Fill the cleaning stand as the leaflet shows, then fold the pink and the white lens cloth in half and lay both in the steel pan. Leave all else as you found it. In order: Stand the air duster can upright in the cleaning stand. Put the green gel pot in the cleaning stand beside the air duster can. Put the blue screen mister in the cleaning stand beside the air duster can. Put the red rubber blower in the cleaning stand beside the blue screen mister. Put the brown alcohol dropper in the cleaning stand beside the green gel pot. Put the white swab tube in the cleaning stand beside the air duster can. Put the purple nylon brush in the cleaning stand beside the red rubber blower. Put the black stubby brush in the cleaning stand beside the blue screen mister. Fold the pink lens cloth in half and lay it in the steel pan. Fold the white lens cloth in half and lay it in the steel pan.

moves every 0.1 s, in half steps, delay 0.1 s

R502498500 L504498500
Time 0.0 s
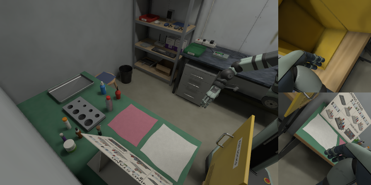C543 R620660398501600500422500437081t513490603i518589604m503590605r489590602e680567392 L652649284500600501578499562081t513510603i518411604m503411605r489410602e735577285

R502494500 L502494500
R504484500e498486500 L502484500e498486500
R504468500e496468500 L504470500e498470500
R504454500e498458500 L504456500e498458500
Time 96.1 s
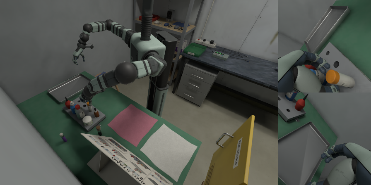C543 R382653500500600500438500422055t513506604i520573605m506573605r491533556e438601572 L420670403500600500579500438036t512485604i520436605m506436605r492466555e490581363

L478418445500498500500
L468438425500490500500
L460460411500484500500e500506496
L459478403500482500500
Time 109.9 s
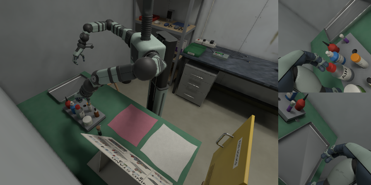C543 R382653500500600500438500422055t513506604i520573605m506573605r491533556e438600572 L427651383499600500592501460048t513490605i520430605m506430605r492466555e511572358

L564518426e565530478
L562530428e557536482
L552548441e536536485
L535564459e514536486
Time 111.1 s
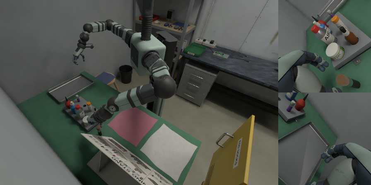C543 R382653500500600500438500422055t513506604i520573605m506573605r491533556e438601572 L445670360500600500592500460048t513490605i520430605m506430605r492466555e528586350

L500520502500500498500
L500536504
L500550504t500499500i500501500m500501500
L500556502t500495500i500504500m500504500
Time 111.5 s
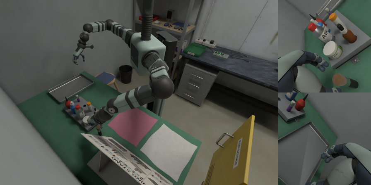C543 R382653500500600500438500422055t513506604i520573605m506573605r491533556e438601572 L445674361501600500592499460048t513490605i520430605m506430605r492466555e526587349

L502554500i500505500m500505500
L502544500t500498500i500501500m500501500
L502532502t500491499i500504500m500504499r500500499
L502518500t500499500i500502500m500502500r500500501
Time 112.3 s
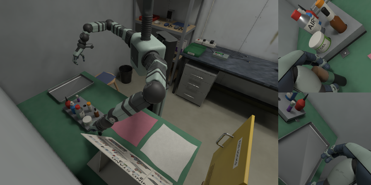C543 R382653500500600500438500422055t513506604i520573605m506573605r491533556e438601572 L445688361500600500592500460034t513483604i520436606m506437605r492466555e519593349

Lt500494499i500504499m500504499r500500499
Lt500499500i500503499m500503500r500500499
Lt500496500i500504500m500502500
Lt500502500i500499500m500500501
Lt500498500i500502500m500503500r500500501
Lt500495499i500503499m500503499r499500500
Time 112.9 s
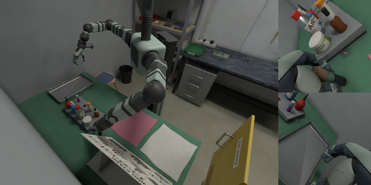C543 R382653500500600500438500422055t513506604i520573605m506573605r491533556e438601572 L445688361501600500592500460028t513480604i520441605m505439605r492466555e519593349

Lt500502501i501500500m500501500r500500501
Lt500500501i500501500m500501500
Lt500495499i500502500m500503499r500500499
Lt500499500i500499500m500501500r500500499
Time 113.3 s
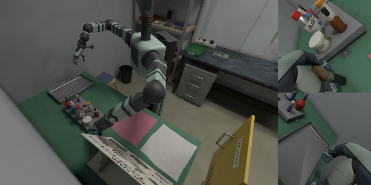C543 R382653500500600500438500422055t513506604i520573605m506573605r491533556e438601572 L445688361500600500592500460026t513480605i520441605m505442605r492466556e519593349

Lt500498500i500499500
Lt501493498i499503499m500503499r500500499
Lt500499500i500501500m500501500r500500501
Lt500499501i500503501m500503501r500500501
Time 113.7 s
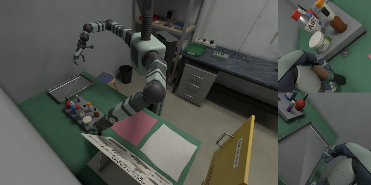C543 R382653500500600500438500422055t513506604i520573605m506573605r491533556e438601572 L445688361500600500592500460020t513476604i520442605m505444605r492466555e519593349

Lt500498500i500500501m500501500
Lt501486496i499506499m500507498r500500498
Lt502477491i499511496m499511495
Lt502478491i499512496m499512495r500500497
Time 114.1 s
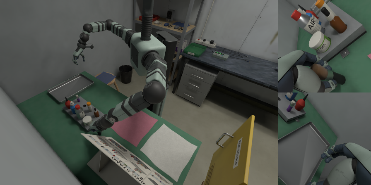C543 R382653500500600500438500422055t513506604i520573605m506573605r491533556e438601572 L445688361501600500592500460016t513473604i520444605m505446605r492466555e519593349

Li498513496
L502486502r500500498
L502470502r500500498
L502444502r500500498
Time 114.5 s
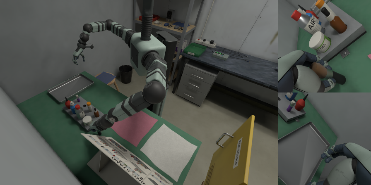C543 R382653500500600500438500422055t513506604i520573605m506573605r491533556e438601572 L445688361500600500592500460012t513471603i520445605m504448604r492466552e520592349

L500418502
L496404510r500500498e528466507
L487402520
L477412533500506500500
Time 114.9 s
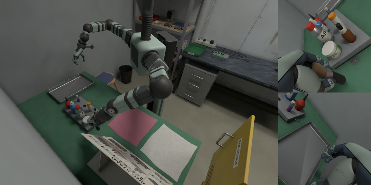C543 R382653500500600500438500422055t513506604i520573605m506573605r491533556e438600572 L444672362500600500592500460012t513471603i520444605m504448604r492466550e526586350

L469430545500512500500t501480492r500499499
L465450551500520500500
L465468553500530500500
L460480559500536500500r500499499
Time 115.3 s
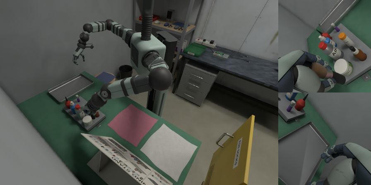C543 R382653500500600500438500422055t513506604i520573605m506573605r491533556e438600572 L438656371500600500588500452012t513471603i520444605m504448604r492465548e522578353

L452488567500536500500
L446494577500536500500
L442498582502536500500
L444502578502536500500
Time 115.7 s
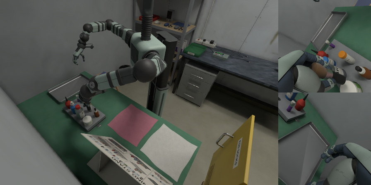C543 R382653500500600500438500422055t513506604i520573605m506573605r491533556e438600572 L427654385501600499572499430012t513471603i520445605m504448604r492465547e506573359

L450504571500536502500
L458508561500536502500
L467512551500534500500
L467524549500528500500
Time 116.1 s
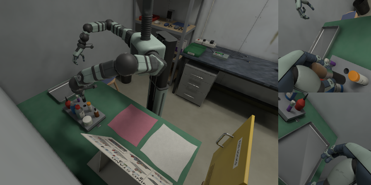C543 R382654500500600500438500422055t513506604i520573605m506573605r491533556e438600572 L416655402501600500550499413012t513471603i520445605m504448604r492465547e489574368

L465542553500518502500e439544532
L471562545
L481578529
L492570512
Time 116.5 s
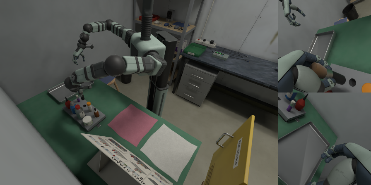C543 R382654500500600500438500422055t513506604i520573605m506573605r491533556e438601573 L409664413501600500537499407012t513471603i520445605m504448604r492465547e477582375

L500554502500500500500
L502528500
hold
L504500498
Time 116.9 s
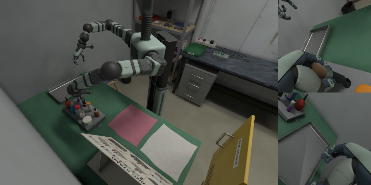C543 R382653500500600500438500422055t513506604i520573605m506573605r491533556e438601573 L407676415501600500536499407012t513471603i520445605m504448604r492465547e472589377

hold
hold
hold
hold
L502504498
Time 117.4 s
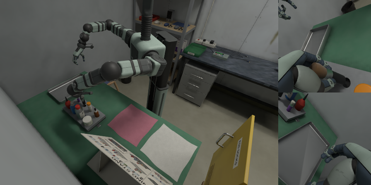C543 R382653500500600500438500422055t513506604i520573605m506573605r491533556e438601573 L407677415501600500537499407012t513471603i520445605m504448604r492465547e472589377

L504508498
L504510496
L504510496
L504510496
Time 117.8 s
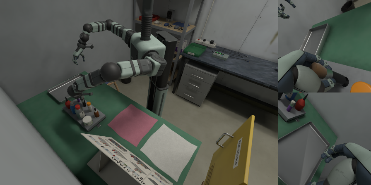C543 R382654500500600500438500422055t513506604i520573605m506573605r491533556e438601573 L407679414501600500537499407012t513471603i520445605m504448604r492465547e472590377

L502508496
L500508500t500480492i498514495r500499499
L500508502
L500508502
